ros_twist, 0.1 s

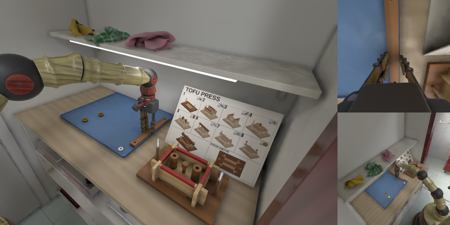R 767 -5 38, 1 0 -100, 18 -98 0, 33. Base. Camera 338 -512 554, 64 56 -52, 69 -72 6

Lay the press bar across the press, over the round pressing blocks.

twist: {linear: {x: 0.001, y: -0.002, z: 0.073}, angular: {x: 0.03, y: -0.41, z: -0.01}}
gripper: {position: 0.001}
cmd_vel: {linear: {x: 0.000, y: 0.000}, angular: {z: 0.00}}
